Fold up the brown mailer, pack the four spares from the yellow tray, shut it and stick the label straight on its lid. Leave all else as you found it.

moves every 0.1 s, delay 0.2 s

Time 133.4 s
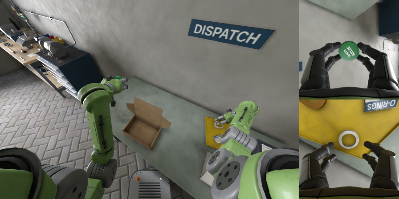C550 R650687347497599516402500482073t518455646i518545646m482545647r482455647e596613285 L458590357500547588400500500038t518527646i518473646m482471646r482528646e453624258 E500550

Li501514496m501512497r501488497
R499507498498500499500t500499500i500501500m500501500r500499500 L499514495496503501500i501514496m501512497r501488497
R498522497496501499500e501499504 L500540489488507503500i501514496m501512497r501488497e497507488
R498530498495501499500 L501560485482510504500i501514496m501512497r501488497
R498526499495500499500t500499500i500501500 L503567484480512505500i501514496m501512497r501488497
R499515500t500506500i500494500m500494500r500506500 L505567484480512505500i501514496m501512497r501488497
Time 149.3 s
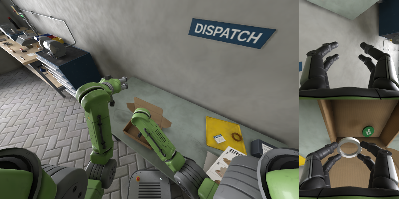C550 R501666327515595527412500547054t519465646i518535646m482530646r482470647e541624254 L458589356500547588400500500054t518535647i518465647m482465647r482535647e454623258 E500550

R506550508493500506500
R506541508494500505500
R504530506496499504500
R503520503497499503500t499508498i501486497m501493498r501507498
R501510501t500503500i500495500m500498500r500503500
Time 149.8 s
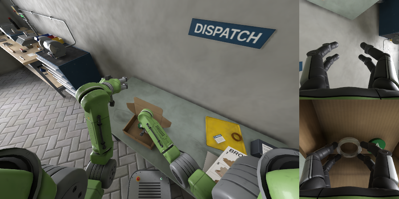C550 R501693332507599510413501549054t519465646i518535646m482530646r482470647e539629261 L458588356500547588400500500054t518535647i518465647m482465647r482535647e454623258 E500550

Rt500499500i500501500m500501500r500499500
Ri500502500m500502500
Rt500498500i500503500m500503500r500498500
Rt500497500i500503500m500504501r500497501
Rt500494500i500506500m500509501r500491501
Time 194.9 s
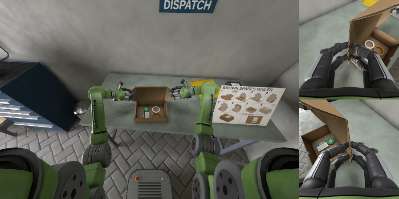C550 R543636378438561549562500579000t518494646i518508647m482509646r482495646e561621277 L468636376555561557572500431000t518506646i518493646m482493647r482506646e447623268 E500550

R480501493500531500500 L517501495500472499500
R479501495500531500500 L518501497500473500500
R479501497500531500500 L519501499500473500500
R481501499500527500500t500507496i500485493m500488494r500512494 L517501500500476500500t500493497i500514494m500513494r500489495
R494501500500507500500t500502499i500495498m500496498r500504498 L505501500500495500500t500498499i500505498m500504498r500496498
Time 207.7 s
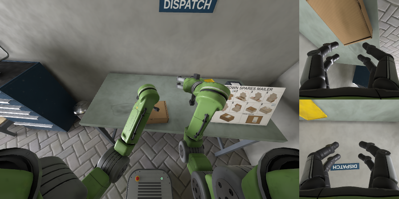C550 R552589358501547588400500501049t518467647i518533647m482533646r482467647e551632278 L488628347482585549442531425056t518540647i518468647m482467647r482530647e466618264 E500550

L452440514521536526500t500488500i500505500m500505500r500495500
L448438515521536527500t500488500i500505500m500505500r500496500
L450441515520533525500t500497499i500505499m500505499r500494499
L467461509513521516500t500493498i500515496m500515496r500486496
L487484502506508507500t500498500i500502500m500502500r500499500
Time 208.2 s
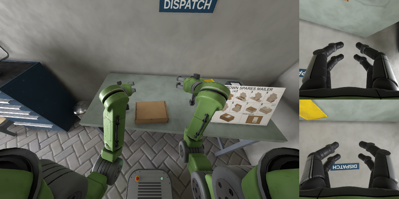C550 R552589358501547588400500501049t518467647i518533647m482533646r482467647e551632278 L465596356495554584401510487027t518522647i518479647m482478647r482520647e458626261 E500550

Lt500492498i500507497m500507497r500493497
Lt500500501i500493502m500494502r500507502
L501500499
Lr500506502
B500499500
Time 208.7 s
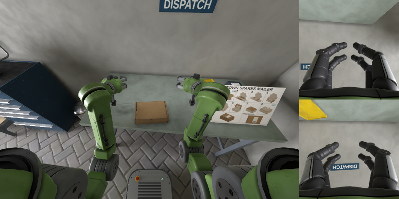C550 R552589358501547588400500501049t518467647i518533647m482533646r482467647e551632278 L459589358501547589400500500015t518517646i518486645m482485645r482515645e454626263 E500550

B501495500
B502489499
B504482498
B505476498
B506471498
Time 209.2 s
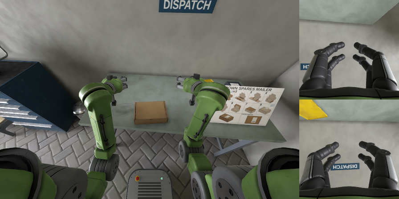C550 R552588358501547588400501501049t518467647i518533647m482533646r482467647e552632279 L460590358501547589400501500022t518519646i518481647m482481647r482519646e455626263 E500550

B507466498
B508460497
B509455496
B510451496
B511447496
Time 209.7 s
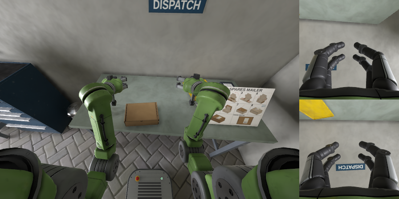C550 R552589358501547588400500501049t518467647i518533647m482533646r482467647e552632278 L459590358501547588400500500022t518519646i518481647m482481647r482519646e455626263 E500550

B511443496
B512439495
B512436495
B513434495
B513432495
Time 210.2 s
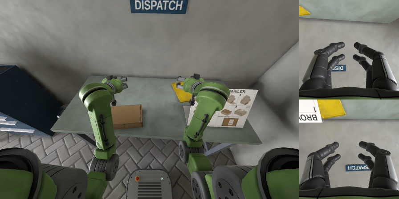C550 R552589358501547588400500501049t518467647i518533647m482533646r482467647e548632278 L459590358501547588400500500022t518519646i518481647m482481647r482519646e452626262 E500550

B514431495
B514430495
B514429494
B514429494
B514430494
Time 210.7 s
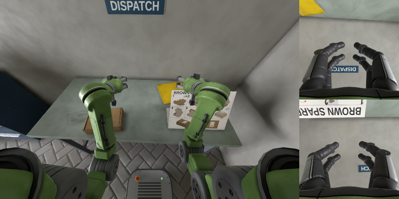C550 R552589358501547588400500501049t518467647i518533647m482533646r482467647e547632278 L459590358500547588400500500022t518519646i518481647m482481647r482519646e451626262 E500550

B514432495
B513434495
B513436495
B512438495
B511441496
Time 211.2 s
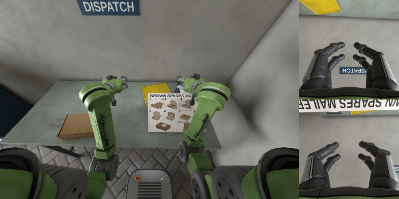C550 R552589358501547588400500501049t518467647i518533647m482533646r482467647e547632278 L459589358500547588400500500022t518519646i518481647m482481647r482519646e451626262 E500550

B511445496
B510450496
B509455496
B508459497
B508464497
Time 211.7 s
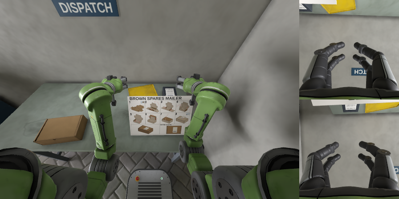C550 R551589358501547588400500501049t518467647i518533647m482533646r482467647e550632278 L459589358500547589400500500022t518519646i518481647m482481647r482519646e454626263 E500550

B506469498
B505475498
B504481499
B503487499
B501493500
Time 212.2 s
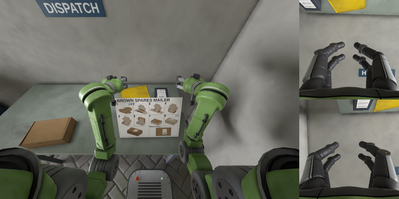C550 R551589357501547588400500501049t518467647i518533647m482533646r482467647e550632278 L459590358500547588400500500022t518519646i518481647m482481647r482519646e454626263 E500550

hold
hold
hold
hold
hold
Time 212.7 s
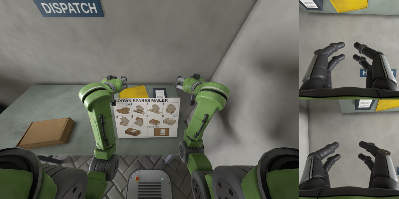C550 R552588358501547588400500501049t518467647i518533647m482533646r482467647e551632278 L459589358500547589400500500022t518519646i518481647m482481647r482519646e455626263 E500550

hold
R502511510493494517500t500506500i500494500m500495500r500506500
R502524521486488535500t500511500i500489500m500489500r500511500
R505532525482485544500t500512500i500488500m500488500r500512500
R506534524482484545500t500511500i500489500m500488500r500511500
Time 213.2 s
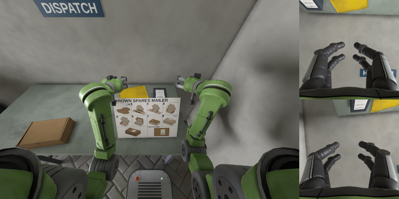C550 R552592361489552585401485496044t518470647i518530647m482531646r482470647e554631279 L459590358500547589400500500022t518519646i518481647m482481647r482519646e455626263 E500550

R505536523482485545500t500506500i500495500m500495500r500505500
R504539522482485544500i500496500m500495500r500504500
R503544519485487539500t500504498i500494498m500495498r500506498
R502550516488490533500t500501500i500498500m500498500r500502500
R501558514490492526500
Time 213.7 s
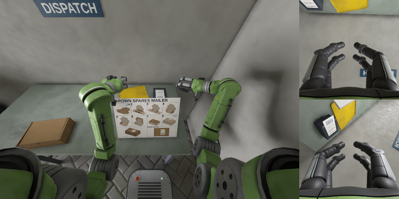C550 R551609372434545559438422490021t518483647i518519647m482519646r482481647e568629280 L459589358500547588400500500022t518519646i518481647m482481647r482519646e454626263 E500550

R501563512491493521500
R500565510492494518500t500499500
R500562509493495516500
R499542505496497510500
R499519501498499504500
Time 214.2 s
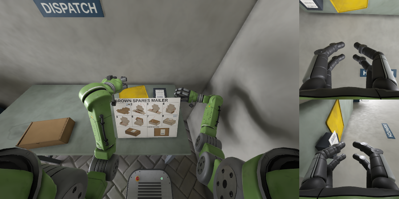C550 R552642379409515539484401501018t518483647i518517647m482517646r482483647e573631285 L459589358500547589400500500022t518519646i518481647m482481647r482519646e454626263 E500550

hold
hold
hold
hold
hold
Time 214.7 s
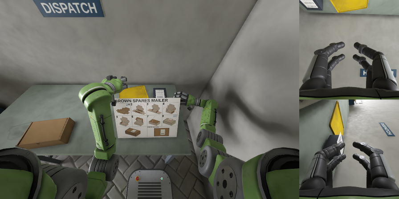C550 R552650380408510537491400504018t518483646i518517647m482517646r482483647e575628289 L459589358500547589400500500022t518519646i518481647m482481647r482519646e454626263 E500550

hold
hold
R500499499
hold
hold
hold
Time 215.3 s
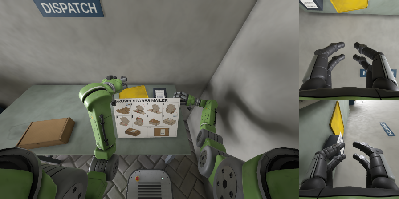C550 R552650380408510537491401504018t518483646i518517647m482517646r482483647e575628289 L459589358500547588400500500022t518519646i518481647m482481647r482519646e454626263 E500550

R488515497
R477529494
R471531495500499500500
R472520501
R472511506
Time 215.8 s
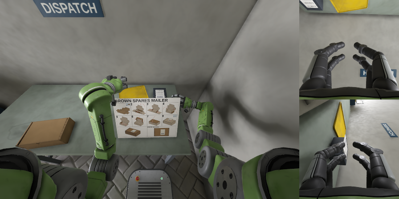C550 R547656379408510537491400504018t518483646i518517647m482517646r482483647e573630288 L459589358500547588400500500022t518519646i518481647m482481647r482519646e454626263 E500550

R472506509
R474503509
R477502509
R480501508
R482501507t500502500i500497500m500498500r500503500
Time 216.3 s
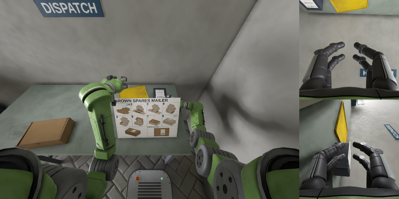C550 R532663383407510536491400504018t518483646i518517647m482517646r482483647e568630291 L459590358500547588400500500022t518519646i518481647m482481647r482519646e454626263 E500550

R489501503t500505500i500495500m500495500r500505500
Ri500495500r500505500
Rt500505500i500495500m500495500r500505500
R500498499t500505500i500495500m500495500r500505500
Rt500505500i500495500m500495500r500505500
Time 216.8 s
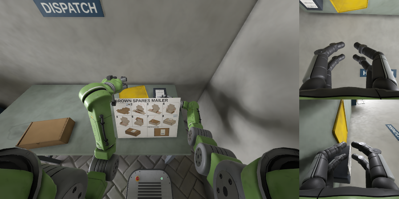C550 R526664386407510536491401504009t518487646i518513647m482513646r482487647e565629293 L459590358500547588400500500022t518519646i518481647m482481647r482519646e455626263 E500550

Rt500505500i500494500m500495500r500505500
Rt500505500i500495500m500495500r500505500
Rt500501499i500498499m500498499r500502499
Rt500504498i500493496m500493497r500507497
R499498499t500502498i500495497m500495497r500505497
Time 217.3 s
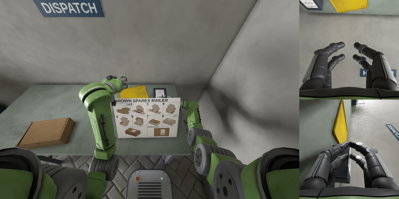C550 R526664386407510537491401504000t518493647i518507647m482508647r482493647e565629293 L459589358500547588400500500022t518519646i518481647m482481647r482519646e454626263 E500550

R501490498t500503499i500494498m500495498r500506498
R502480498i500495498
R504472497
R505467498
R503459509
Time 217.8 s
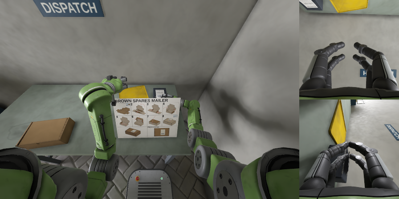C550 R527658385408510537490401504000t518493646i518506646m482507646r482494647e565630291 L459590358500547588400500500022t518519646i518481647m482481647r482519646e455626262 E500550

R500451522
R498445533
R498443535i500496498
R498443526
R498445511
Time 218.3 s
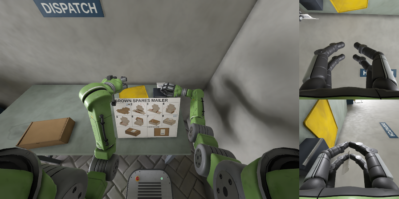C550 R528635396407510536491401504000t518493646i518506646m482507646r482494647e566625296 L459590358500547588400500500022t518519646i518481647m482481647r482519646e454626263 E500550

R498449489
R499451471
R499454458
R498455452
R498458448e499515475
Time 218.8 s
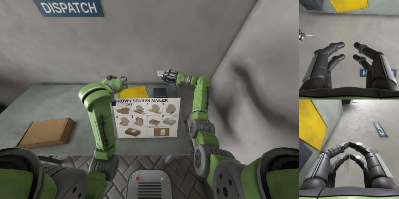C550 R527608394408511537490401504000t518493646i518506646m482507646r482494647e566620299 L459589357500547589400500500022t518519646i518481647m482481647r482519646e454626262 E500550

R498462448e499512477
R498475463e500507485
R499488482e500502494
R500498494t500502498e501501499
Ri500496498e501500501
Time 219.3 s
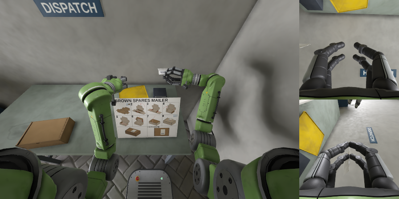C550 R526590372408511537490401504000t518494646i518506646m482507646r482494647e565626287 L459589358500547589400500500022t518519646i518481647m482481647r482519646e455626263 E500550

hold
Rt500502499
hold
hold
R499499498
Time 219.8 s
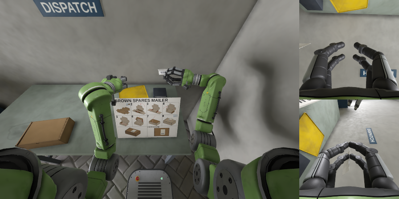C550 R526590371407510537491401504000t518493646i518506646m482507646r482494647e565626287 L459589358500547588400500500022t518519646i518481647m482481647r482519646e454626263 E500550

R499499498
hold
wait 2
B499505501
B496512502
R498499498 B493522503
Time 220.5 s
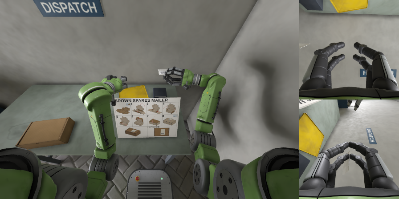C550 R526590371407510537491401504000t518493646i518506646m482507646r482494647e565626287 L459589358500547588400500500022t518519646i518481647m482481647r482519646e454626263 E500550

B490530504
B488539505
B486546506
B484552507
B482557507
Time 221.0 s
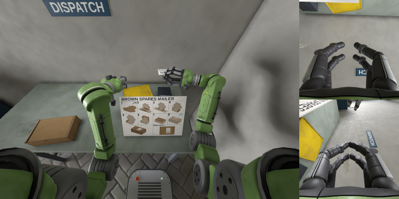C550 R525590371407510536491400504000t518493646i518506646m482507646r482494647e563626286 L458589357500547588400500500022t518519646i518481647m482481647r482519646e453626263 E500550

B480561508
B479565509
B479567509
B479569509
B478568509
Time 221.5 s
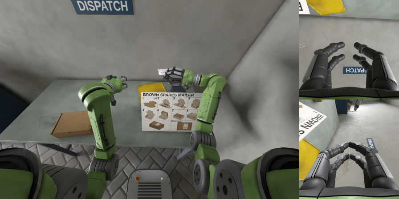C550 R526590371407510537491400504000t518493646i518506646m482507646r482494647e564626286 L459589358500547588400500500022t518519646i518481647m482481647r482519646e454626263 E500550

B478567509
B480563508
B482559508
B483554508
B484549507
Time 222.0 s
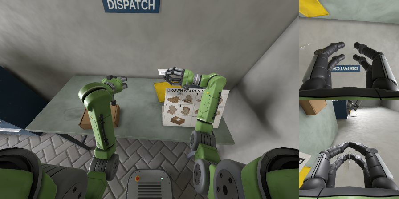C550 R526589371407510537490401504000t518493646i518506646m482507646r482494647e566626287 L459589358501547589400500500022t518519646i518481647m482481647r482519646e455626263 E500550

B487542505
B490534504
B492526503
B494517502
B497508501
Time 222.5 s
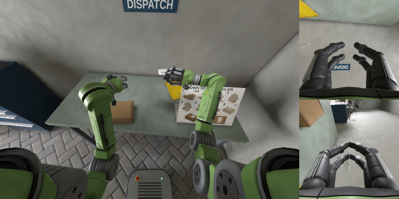C550 R527589371408510537490401504000t518493646i518506646m482507646r482494647e566626287 L460589358501546589400501500022t518519646i518481647m482481647r482519646e456626264 E500550

hold
hold
hold
hold
hold
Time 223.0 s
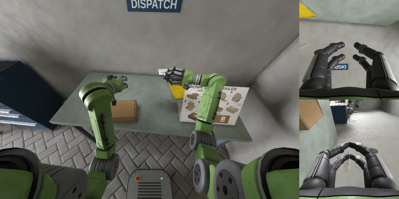C550 R527590371408510537491401504000t518493646i518506646m482507646r482494647e566626287 L460589358501547589400500500022t518519646i518481647m482481647r482519646e455626264 E500550

hold
hold
hold
hold
hold
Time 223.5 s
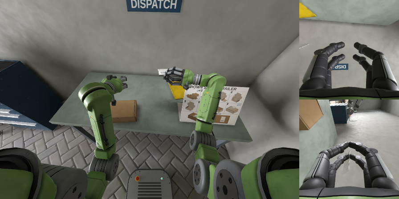C550 R526589371407510537491401504000t518493646i518506646m482507646r482494647e565626287 L459589358500547589400500500022t518519646i518481647m482481647r482519646e455626263 E500550

hold
hold
R478513493497500500500 L492513507488490487500
R457528488495499500500 L486527515475479474500
R446536486493499500500 L482533519469474468500
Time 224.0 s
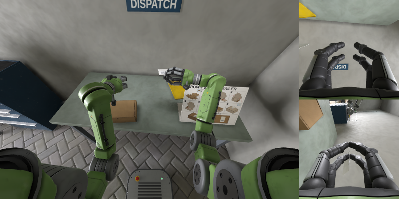C550 R526590371408510537491401504000t518493646i518506646m482507646r482494647e565626287 L459590358500548588400502499022t518519646i518481647m482481647r482519646e454626263 E500550

R445536486493499499500t500502499 L480533519469474468500
R446535485493499499500e487510487 L480534519469474468500e485461532
R447535485494499500500i500497498 L480535519469473467500
R448535485494500500500 L481535519469473467500
R447536484493500500500 L481537518469474468500
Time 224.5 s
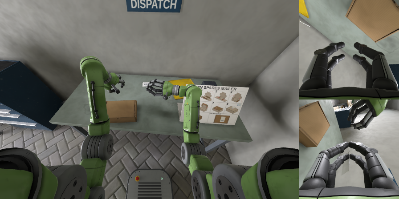C550 R498609364407515533490402516000t518493646i518506646m482507646r482494647e554635276 L450608368507586550426538445022t518519646i518481647m482481647r482519646e451607277 E500550

R447534485493499500500i500497499 L480537518470474468500
R448535485493499500500 L480537519470474468500e466479541
R450534486494499500500e494505495 L481535518472475470500e464491542
R452533486494499500500e494503495 L483533516474477472500e465500538
R453531487494500500500e488501496 L489523510482483481500e475504525
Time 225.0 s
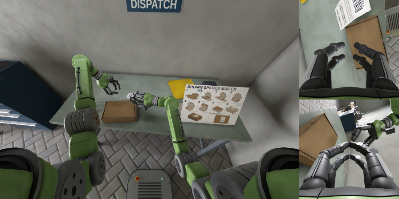C550 R471627356407519530489405528000t518493646i518506646m482507646r482494647e546639267 L441627377546588510482520404022t518519646i518481647m482481647r482519646e437589296 E500550

R454530486494500500500e488501500 L496511503492491490500e487506512
R468521489496500500500e490500502 L501503499498497497500
R486509494498500500500e495499503
R497502498e498499503
Re499500503
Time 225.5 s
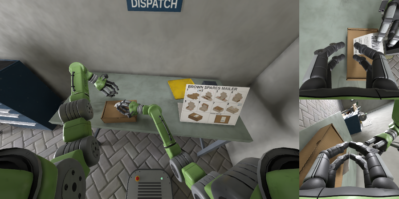C550 R450641351407522528489408536000t518493646i518506646m482507646r482494647e541640264 L438634380565576502504500400022t518519646i518481647m482481647r482519646e427589306 E500550

hold
hold
hold
hold
R502499499
